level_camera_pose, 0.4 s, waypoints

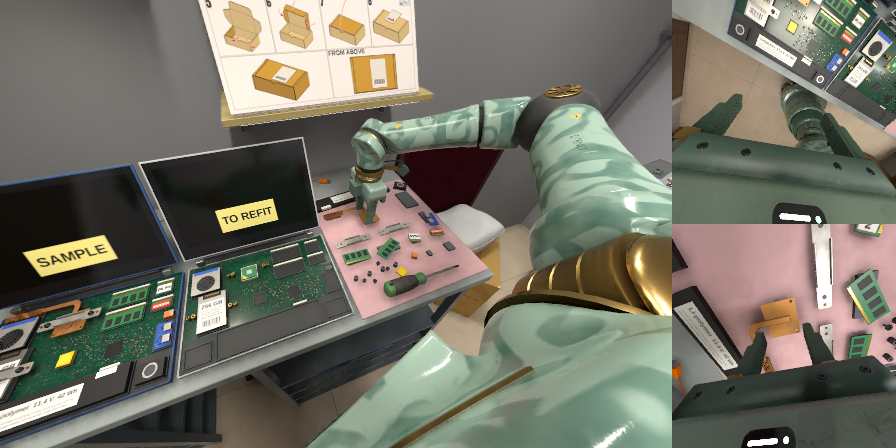R 80 434 465, 0 100 0, 36 0 -93, 51. L -415 206 10, 0 100 0, 81 0 59, 110. Base. Head -36 46. Camera 478, 0 72 69, 100 0 0
R520609366500600500536500407051 L396552252500600500581500559110 B500500500 E500500

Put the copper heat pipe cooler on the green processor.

R520612366 E501500
